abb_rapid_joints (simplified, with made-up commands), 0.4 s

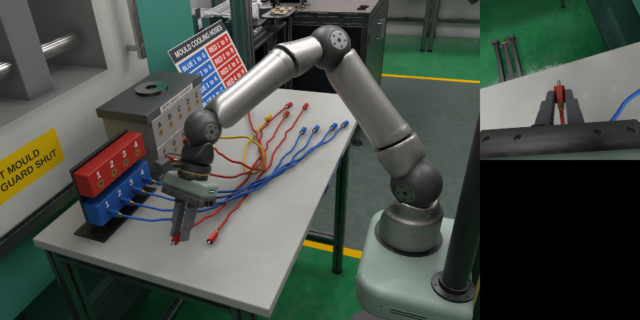R joints 21 36 74 101 -25 43 -21, 479 358 64, 11 49 -87, 97 -22 0, 16. Torso joints 349. Base. Camera 47 943 664, 37 -77 -52, -92 -39 -8
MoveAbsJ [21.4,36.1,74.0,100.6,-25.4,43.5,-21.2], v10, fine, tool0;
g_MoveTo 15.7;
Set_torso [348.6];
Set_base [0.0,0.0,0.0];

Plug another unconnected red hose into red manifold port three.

MoveAbsJ [20.8,25.7,69.7,99.7,-22.0,42.5,-6.5], v150, fine, tool0;
g_MoveTo 0.0;
